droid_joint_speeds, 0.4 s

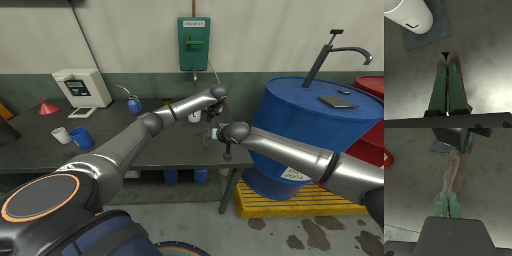R joints 91 -9 -102 68 -111 37 -127, 519 237 987, 42 60 -68, 68 -70 -20, 3. L joints 73 30 -59 69 -138 97 49, 622 307 984, 32 32 -89, 40 -90 -18, 3. Torso joints 365. Camera 110 49 1396, 63 45 -64, 58 -82 0

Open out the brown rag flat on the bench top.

[0.05, 0.20, 0.16, 0.29, 0.28, -0.08, -0.25, 0.94, 0.31, 0.18, -0.42, 0.30, 0.31, 0.34, 0.37, 0.95, -0.001]
